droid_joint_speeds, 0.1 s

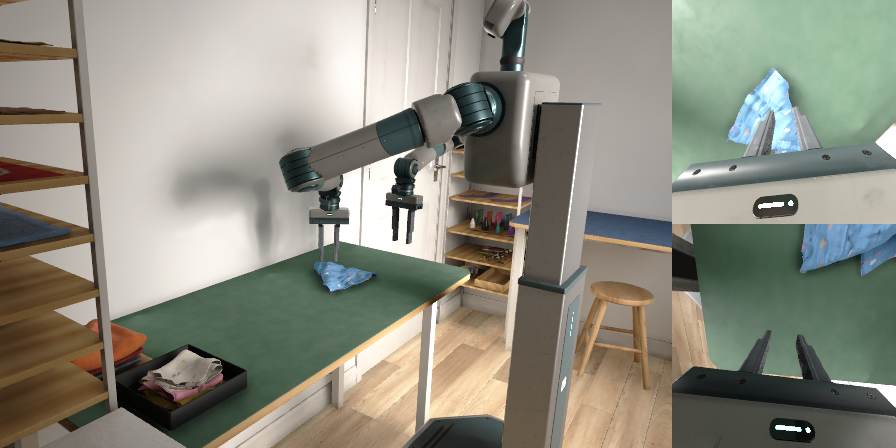R joints 74 36 -108 121 -116 74 2, 448 -144 897, 0 0 -100, 100 -2 0, 46. L joints 65 35 -91 102 66 -79 19, 550 160 878, 0 0 -100, 78 63 0, 34. Torso joints 856. Base. Camera -464 1469 1396, 58 -78 -24, -80 -61 2

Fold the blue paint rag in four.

[-0.07, -0.35, 0.07, -0.25, 0.04, 0.05, 0.08, 0.67, 0.01, 0.12, -0.11, 0.17, -0.04, 0.07, -0.56, 0.73, 0.000, 0.000, 0.000, 0.00]
